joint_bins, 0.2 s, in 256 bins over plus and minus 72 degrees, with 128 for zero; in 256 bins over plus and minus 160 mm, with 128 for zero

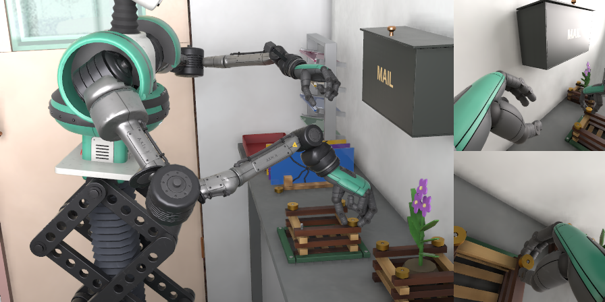R joints 40 35 -41 100 23 -75 44, 565 -166 85, 0 0 -100, 100 -5 0, 18, tips 14 30 124, 24 62 125, 6 64 125, -10 41 58, -22 40 52. L joints 40 72 -34 112 115 -31 -5, 519 170 291, 11 -70 -71, -85 30 -43, 32, tips 15 -23 124, 24 -71 125, 6 -70 125, -10 -40 66, -21 -39 59. Torso joints 248. Base. Camera 402 -1432 641, -8 95 -29, 100 7 -4

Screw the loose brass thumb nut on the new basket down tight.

129 117 127 124 109 108 154 8 128 127 128 128 128 128 129 129 128 128 128 128 128 128 128 128 128 128 128 128 128 128 85 128 128 128 128 128 128 128 128 128 128 128 128 128 128 128 128 128 128 128
